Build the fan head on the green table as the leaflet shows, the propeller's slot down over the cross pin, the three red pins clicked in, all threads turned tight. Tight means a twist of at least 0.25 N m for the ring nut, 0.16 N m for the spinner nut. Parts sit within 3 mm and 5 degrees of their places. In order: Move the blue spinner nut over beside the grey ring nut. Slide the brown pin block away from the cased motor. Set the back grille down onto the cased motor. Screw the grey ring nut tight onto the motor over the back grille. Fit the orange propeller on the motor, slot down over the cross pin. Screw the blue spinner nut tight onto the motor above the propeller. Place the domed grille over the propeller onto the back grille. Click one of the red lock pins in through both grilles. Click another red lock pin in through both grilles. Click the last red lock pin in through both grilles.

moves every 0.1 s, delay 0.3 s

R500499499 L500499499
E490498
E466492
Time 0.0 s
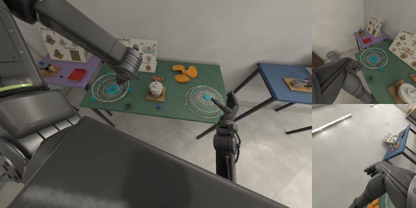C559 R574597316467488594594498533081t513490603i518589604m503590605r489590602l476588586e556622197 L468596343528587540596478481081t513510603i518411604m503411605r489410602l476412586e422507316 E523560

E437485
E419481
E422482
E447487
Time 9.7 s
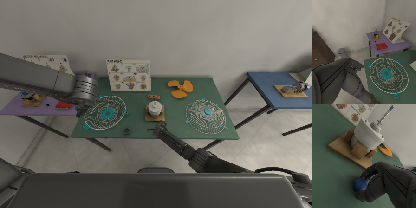C554 R508701335500600500528500596027t513516605i520555606m505555606r492534555l482533550e548623262 L428597321510587548596478519081t513510603i518411604m503411605r489410602l476412586e396508278 E500554

R501497500r500500498
R501490500r500500498l500500498
R501481500
R501475499r500500498l500500498e513500498
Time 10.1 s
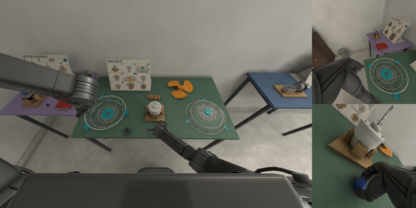C554 R508701335500600500528500596024t513520604i520556606m505555605r492534553l483533548e548623262 L428597321510587548596478519081t513510603i518411604m503411605r489410602l476412586e396508278 E500554

R501473499
R501480499r500500498l500500498
R501488499
hold
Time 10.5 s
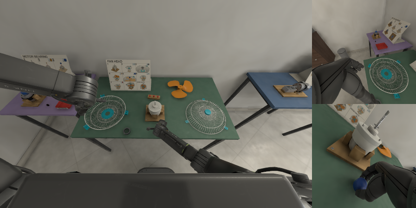C554 R508697335500600500528500596023t513519604i520556606m505555605r492534551l482534546e550623261 L428597321511587548596478519081t513510603i518411604m503411605r489410602l476412586e396508278 E500554

Rr500501499l500501499
hold
hold
R503489486500499500500
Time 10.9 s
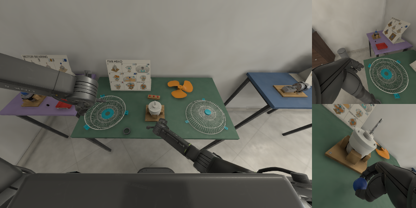C554 R508692335500600500528500596023t513519604i520556606m505555605r492533549l482534544e553623261 L428597321510587548596478519081t513510603i518411604m503411605r489410602l476412586e396508278 E500554

R505479473500498500500r499501499
R503472464
R500472464500501500500
R498479474
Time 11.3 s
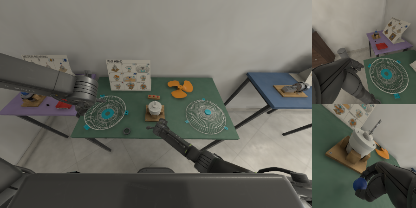C554 R508690333500600500527500596023t513519604i520556606m505555605r492534548l482535543e554623260 L428597321511587548596478519081t513510603i518411604m503411605r489410602l476412586e396508278 E500554

R498488485
hold
hold
hold
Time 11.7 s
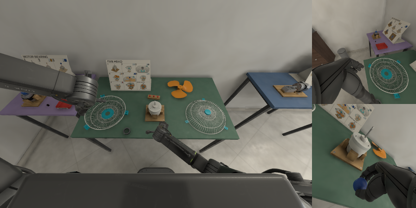C554 R508682324500600500528500596023t513519604i520556606m505555605r491535547l482535543e559625252 L428597321510587548596478519081t513510603i518411604m503411605r489410602l476412586e396508279 E500554

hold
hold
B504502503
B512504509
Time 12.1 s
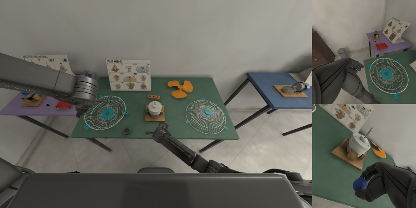C554 R508682323500600500528500596023t513519604i520556606m505555605r491535547l482535543e559625251 L428597321510587548596478519081t513510603i518411604m503411605r489410602l476412586e396508278 E500554

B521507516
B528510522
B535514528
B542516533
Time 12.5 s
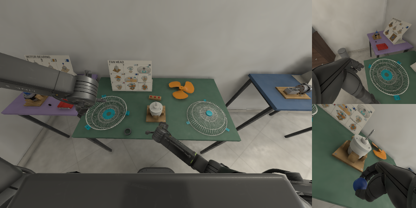C554 R508681324500600500528500596023t513519604i520556606m505555605r491535547l482535543e559626252 L428597322510587548596478519081t513510603i518411604m503411605r489410602l476412586e396508280 E500554

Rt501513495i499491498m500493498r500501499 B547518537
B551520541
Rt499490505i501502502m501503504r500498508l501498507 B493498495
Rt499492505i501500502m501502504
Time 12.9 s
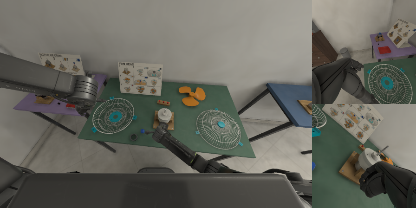C554 R508682323500600500528500596000t514540599i519546603m504544601r491535547l482535543e560625248 L428597321510587548596478519081t513510603i518411604m503411605r489410602l476412586e398508278 E500554

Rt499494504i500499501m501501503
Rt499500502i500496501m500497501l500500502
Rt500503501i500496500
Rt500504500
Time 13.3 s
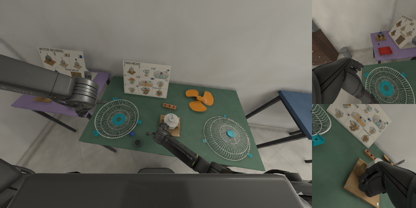C556 R513682315501600498528501596000t513533603i520547605m505545605r491533554l482533549e568625239 L432599314512588546595477520081t513510603i518411604m503410605r489410602l476412586e404506266 E500554

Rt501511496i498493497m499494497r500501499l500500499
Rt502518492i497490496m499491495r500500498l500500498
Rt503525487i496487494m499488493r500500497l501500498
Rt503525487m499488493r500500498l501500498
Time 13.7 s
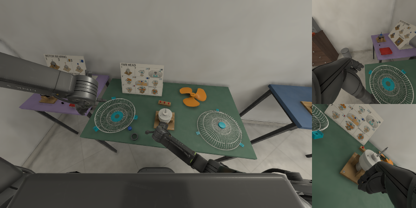C554 R506682325500600500528500596000t513534605i520543606m505542606r491533555l482533550e556626255 L427597323510587548596478520081t513510603i518411604m503410605r489410602l476412586e394509282 E500554

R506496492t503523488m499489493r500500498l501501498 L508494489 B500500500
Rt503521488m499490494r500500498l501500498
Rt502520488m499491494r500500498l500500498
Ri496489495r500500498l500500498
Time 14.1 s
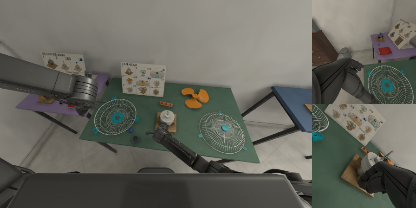C554 R508681322500600500528500596000t513540603i520541605m504539604r491534552l482533548e559626251 L428597320510587548596478519081t513510603i518411604m503410605r489410602l476412586e396508279 E500554

Rt501519488i497490495r500500498l500500498
R504498497501500501500t501519488i497490495m497492494
R517498490505499504500t500507495i498499500m497500499r500501500l501500500
R533497486509498507500t498481502i501520504m498520504r500500503l500500501
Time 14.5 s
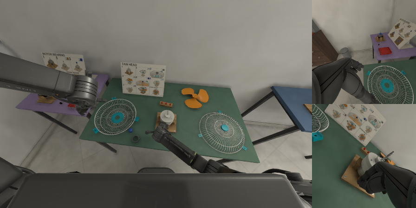C554 R508682323500600500528500596000t514540602i521541605m506540604r491533550l482533545e560625250 L428598321511587548595478520081t513510603i518411604m503410605r489410602l476412586e397508278 E500554

R548495483512499507500t498460502i501538503m497539504l500500504
R559493482514501506500t498459501m499537502r500499503
R565490483514504502500t500471499i501525498m499524498r500500502e555484465
R568488486513507499500t500488499i498513498m500509498r500500502e549482469
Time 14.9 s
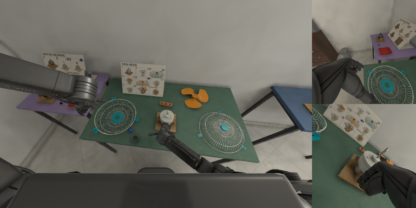C554 R513681321496600505527496596002t513534602i523548607m505549606r492534551l482533545e564625248 L428597321511587548596478519081t513510603i518411604m503410605r489410602l476412586e396508279 E500554

R569486488512509497500l500500502e543481473
R569485490510511496500i497502499r500500502e539480476
R568484491507511495500i498498499m501500499e536478480
R568484492505511494500t500501500i499498499e535476483
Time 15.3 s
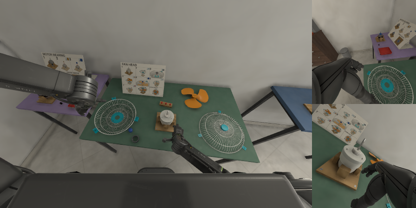C554 R533678317494598520532483593070t512498604i523581607m504580606r492533554l482533548e581621237 L428598321511587548596478519081t513510603i518411604m503410605r489410602l476412586e396508279 E500554

R568484492503511495500i500501498r500501501e535474486
R568484491502510495500t500501501i500502498m501499500e535471488
R568483491501510496500e535468490
R567483491500509496500e534466492
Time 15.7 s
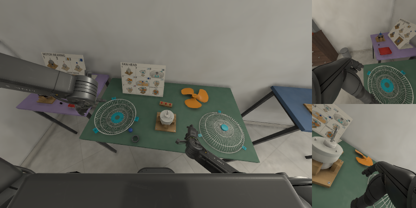C554 R555673314502596527541474587068t512498604i520577608m505581606r492533555l482533550e593614229 L428598321510587548596478519081t513510603i518411604m503410605r489410602l476412586e396508279 E500554

R561484492500509495500e529469494
R553486494501508495500e523474496
R536490496501506496500
hold
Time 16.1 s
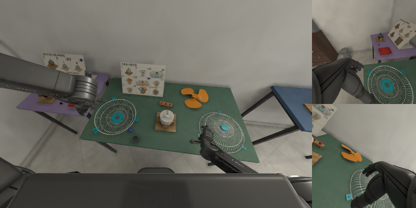C554 R577668311509596528549472582068t512499605i520579606m506580606r492534556l482533550e605604226 L428598321510587548596478519081t513510603i518411604m503410605r489410602l476412586e396508279 E500554

hold
R502499499
hold
hold
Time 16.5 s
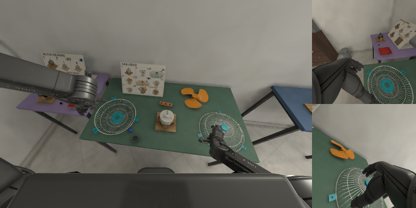C554 R588665310514595528553469579068t512499605i520579606m506580606r492534556l482533550e611597225 L428597321510587548596478519081t513510603i518411604m503410605r489410602l476412586e396508279 E500554

hold
hold
hold
R499500498
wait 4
B504502503
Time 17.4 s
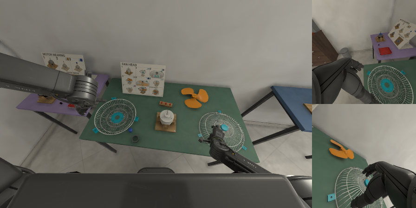C554 R589665310514595528553469579068t512499605i520579606m506580606r492534556l482533550e611597224 L428597321510587548596478519081t513510603i518411604m503410605r489410602l476412586e396508279 E500554

B513505510
B524508517
B533511524
B541515530
R498500503 B547518535
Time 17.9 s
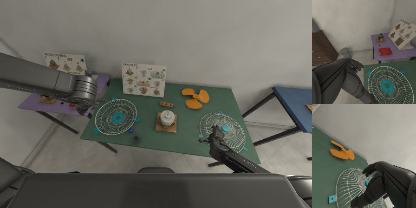C554 R588665311514595528553469579068t512499605i520579606m506580606r492534556l482533550e610597226 L427597322510587548596478519081t513510603i518411604m503410605r489410602l476412586e395508281 E500554

B552519538
B554520540
B555521540
B554520539
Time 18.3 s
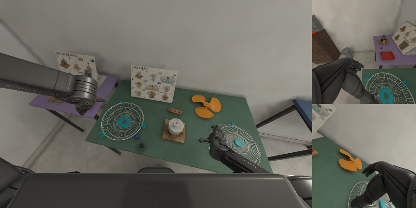C554 R588665310514595528553469579068t512499605i520579606m506580606r492534556l482533550e610597225 L427597322510587548596478519081t513510603i518411604m503410605r489410602l476412586e395508279 E500554

B550519537
B545517533
B538514528
B530511522
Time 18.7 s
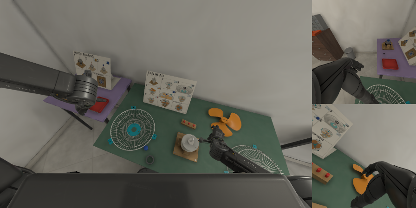C554 R588665310514595528553469579068t512499605i520579606m506580606r492534556l482533550e611597224 L428597321510587548596478520081t513510603i518411604m503410605r489410602l476412586e396508278 E500554

B521507515
B511503508
hold
hold
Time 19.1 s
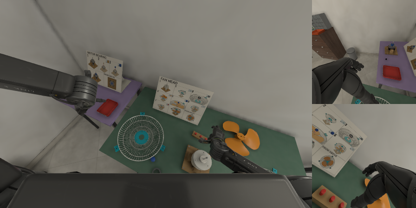C554 R589665309514595527553469579068t512499605i520579606m506580606r492534556l482533550e611597223 L428598320511587548596478520081t513510603i518411604m503410605r489410602l476412586e396508277 E500554

hold
hold
hold
R499501501 L499501501
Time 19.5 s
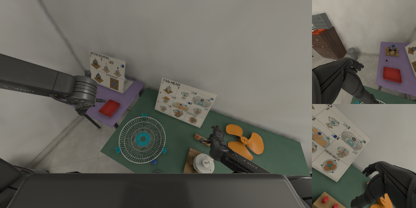C554 R589665309514595528553469579068t512499605i520579606m506580606r492534556l482533550e611597224 L428597321510587548596478519081t513510603i518411604m503410605r489410602l476412586e395508278 E500554

R500505499e500506500 L499505499e500506500
R500513497e500514500 L500513497e500514500
R500520498e500521500 L500520497e500521500
R500522499e500523500 L500522498e500523500
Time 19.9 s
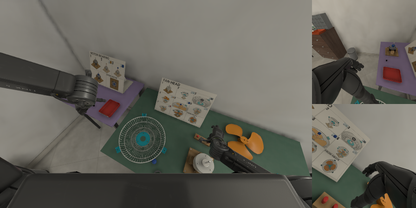C554 R589665310514595528553469579068t512499605i520579606m506580606r492534556l482533550e611597224 L428598321510587548596478520081t513510603i518411604m503410605r489410602l476412586e396508278 E500554

R500517500e500518501 L500517500e500518500
hold
hold
hold
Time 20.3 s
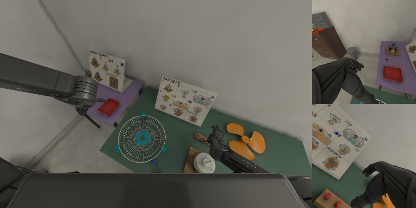C554 R588665310514595528553469579068t512499605i520579606m506580606r492534556l482533550e610597225 L428598321510587548596478519081t513510603i518411604m503410605r489410602l476412586e396508279 E500554

hold
hold
hold
R498510502498500502500
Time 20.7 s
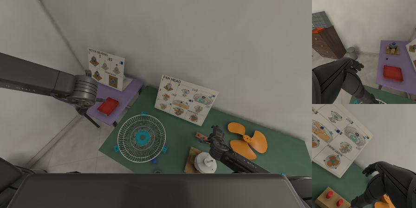C554 R589665310514595528553469579068t512499605i520579606m506580606r492534556l482533550e611597224 L428597321510587548596478519081t513510603i518411604m503410605r489410602l476412586e396508279 E500554

R496521503495500504500
R497534503491500509500
R498540502487499513500
R500539500486499514500
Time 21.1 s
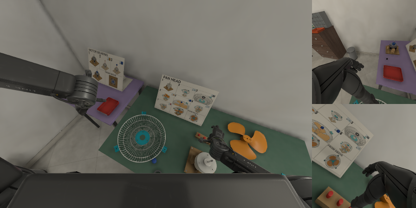C554 R588666310514595527553470579068t512499605i520579606m506580606r492534556l482533550e610598225 L428597321510587548596478519081t513510603i518411604m503410605r489410602l476412586e396508279 E500554

R502531498487499513500
R502519498491499509500
R501509498
hold
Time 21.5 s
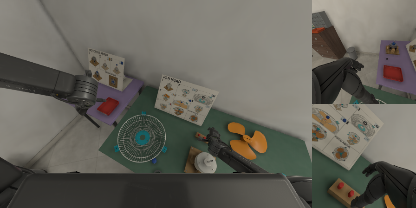C554 R587678311503599516555485582068t512499605i520579606m506580606r492534556l482533550e608601228 L428597321510587548596478519081t513510603i518411604m503410605r489410602l476412586e396508279 E500554

hold
hold
hold
R500510499t500503500i500496500m500496500
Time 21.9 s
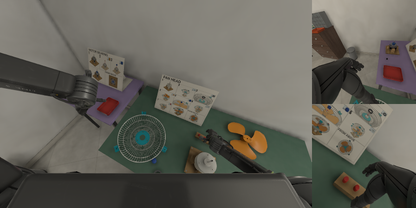C554 R587683310495600508555496583068t512499605i520579606m506580606r492534556l482533550e608601230 L428597321510587548596478519081t513510603i518411604m503410605r489410602l476412586e396508279 E500554

R500521499
R499529499i500496500m500495500e486516504
R499530499t500503500i500496500m500495500
R499522499i500496500m500495500
Rt500503500i500496500m500495500
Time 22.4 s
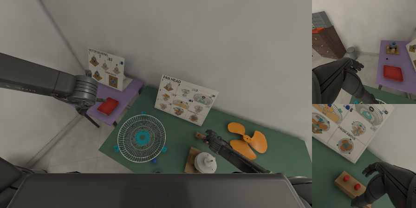C554 R588686310495600508555496583063t512501605i520577606m506577606r492534556l482533550e607602230 L428597321510587548596478519081t513510603i518411604m503410605r489410602l476412586e396508279 E500554

Ri500496500m500495500
Rt500503500i500496500m500495500
Ri500495500m500494500
Rt500503500i500495500m500494500
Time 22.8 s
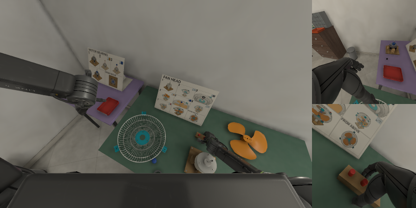C554 R588693310495600508555496583055t512504605i520572605m505571606r492534556l482533550e603606231 L428597321510587548596478519081t513510603i518411604m503410605r489410602l476412586e396508278 E500554

Rt500503500i500495500m500494500
Ri500495500m500494500
Rt500503500i500494500m500494500
Rt500503500i500494500m500494500
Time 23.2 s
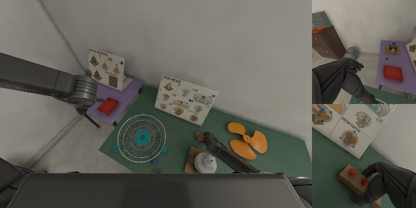C554 R587694310495600508555496583047t512506605i520567606m505565606r492534556l482533550e603607231 L428597321510587548596478519081t513510603i518411604m503410605r489410602l476412586e396508279 E500554

Rt500504500i500494500m500499500
Rt500499500i500494500m500500499
Rt500504499i499498499m500496498
Rt501512498i499495498m500492497r500500498l501500498
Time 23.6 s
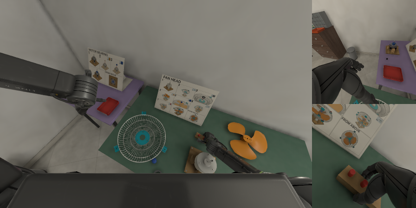C554 R587694310495600508555496583038t512509605i520560606m505559606r492534556l482533550e603607231 L428597321510587548596478519081t513510603i518411604m503410605r489410602l476412586e396508279 E500554

Rt502520497i499493498m499490497
Rt501520497i499492498r500500497
Rt501520497i499490498m499489497l501500498
Rr500500498
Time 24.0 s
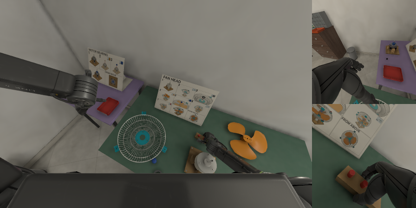C554 R587694310495600508555496583037t512508604i520558605m506557605r492534555l482533550e603607231 L428597321510587548596478519081t513510603i518411604m503410605r489410602l476412586e396508279 E500554

Rr500500498l500500498
Rr500500498l500500498
hold
Rr500500498l500500498
R500500500
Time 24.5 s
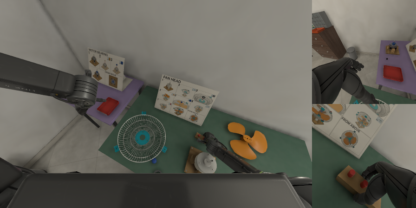C554 R587694310495600508555496583035t513509604i520557605m505556606r492534551l483533546e603607231 L428597321510587548596478519081t513510603i518411604m503410605r489410602l476412586e396508279 E500554

hold
Ri499491498r500501498l500501499
R500499500
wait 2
Rt500520497r499501499l500501499
hold
R502499502
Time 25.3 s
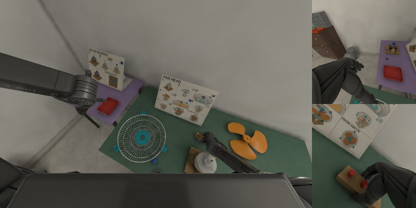C554 R588694310495600508555496583035t513509604i520557606m505556606r492535548l482534544e603607231 L428597321510587548596478519081t513510603i518411604m503410605r489410602l476412586e396508279 E500554

R507497506
R511496511
R515496515
R515498517
R514501515
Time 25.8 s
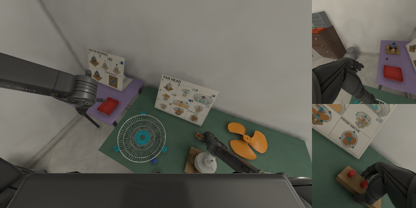C554 R588693311495600508555496583035t512509604i520557606m505556606r491535547l482535543e603606232 L428597321510587548596478519081t513510603i518411604m503410605r489410602l476412586e396508279 E500554

R511502511
hold
hold
hold
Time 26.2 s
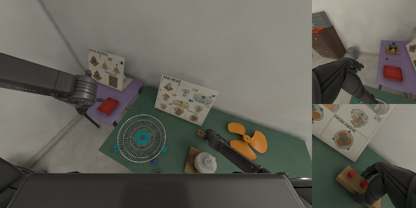C554 R593693316495600508555496583035t512509604i520557606m505556606r491535547l482535543e604606235 L428597321510587548596478519081t513510603i518411604m503410605r489410602l476412586e396508278 E500554

hold
hold
Rt501510499i499496499m500494498
R499500500500501501500t500501500i500499500m500499500
Rt500499500i500501500m500501500
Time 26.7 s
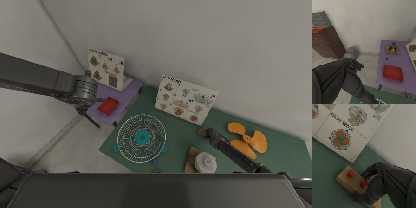C554 R595693318495600508555496583035t512509604i520557606m505556606r491535547l482535543e604606237 L428597321510587548596478519081t513510603i518411604m503410605r489410602l476412586e396508278 E500554

R500500499501500501500t500499500i500502500m500502500
R500500499501500501500t500499500i500503500m500503500
R500498499t500498500i500503500m500503500
R500488499t500493500i500512500m500512500r500500501l500499503
R500476499t501493500i500514500m500514500r500499505
